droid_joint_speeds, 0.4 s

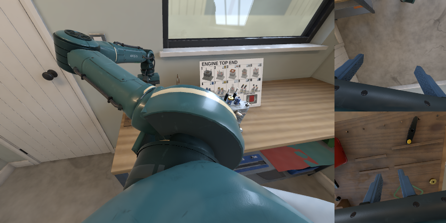R joints 109 16 99 93 -109 -75 -41, 269 -618 107, -1 0 -100, 90 44 -1, 34. L joints 114 18 -99 80 -68 93 -119, 488 53 224, 0 0 -100, 0 100 0, 110. Torso joints 367. Base. Head -77 40. Camera 48 -83 455, 17 -75 -64, -98 -22 0

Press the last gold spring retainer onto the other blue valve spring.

[-0.30, 0.11, 0.23, -0.82, 0.08, -0.02, 0.66, 0.69, 0.00, 0.00, 0.00, 0.00, 0.00, 0.00, 0.00, 0.00, 0.000, 0.000, 0.000, 0.000, 0.00, 0.00]
